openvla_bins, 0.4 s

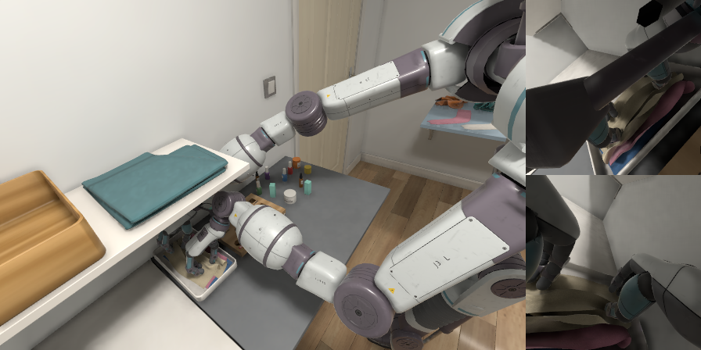R -324 270 930, -10 88 47, -87 15 -47, 25, tips 22 36 153, 30 81 154, 6 82 154. L -199 307 855, 7 83 55, 83 -35 44, 26, tips 22 -36 153, 30 -81 154, 6 -83 154. Base. Camera 755, -9 -82 -57

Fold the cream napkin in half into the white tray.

128 129 129 128 128 128 43 128 130 128 128 126 128 128 126 128 128 129 129 128 128 128 49 128 128 128 128 130 128 128 130 128 128 128 128
